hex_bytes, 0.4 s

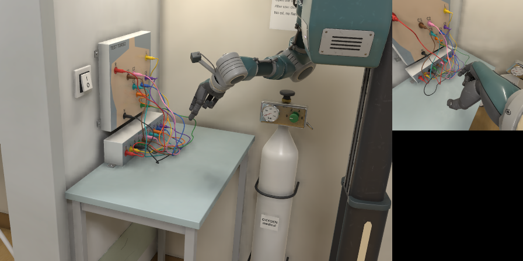R 6 443 1325, -47 88 0, 0 0 100, 48, tips 15 4 124, 14 90 125, 6 44 75, -10 40 66, -21 39 60. Base. Camera 656, 2 36 93, 100 -4 0

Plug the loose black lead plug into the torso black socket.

7EF7D97D780F7FA7DE7FF800800800800800800800800800800800800800800800800800800
